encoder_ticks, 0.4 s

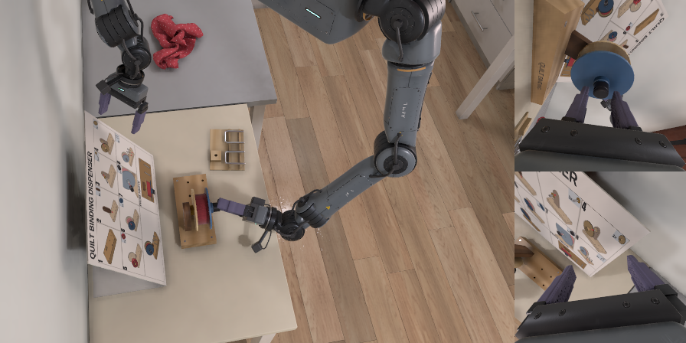R joints 79 57 -114 121 -48 -43 -51, 428 -260 232, 42 -2 -91, 19 -98 11, 94. L joints 10 26 -63 55 10 62 -40, 393 77 112, 46 -87 16, 25 30 92, 42. Torso joints 711. Base. Camera 836 432 1299, -43 -25 -87, -63 77 9
2947,2697,751,3420,1499,1561,1472,94,2157,2348,1336,2678,2166,2753,1595,42,711,0,0,2048

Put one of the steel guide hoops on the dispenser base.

2924,2667,768,3427,1460,1579,1586,94,2129,2420,1340,2795,2171,2634,1599,42,711,0,0,2048
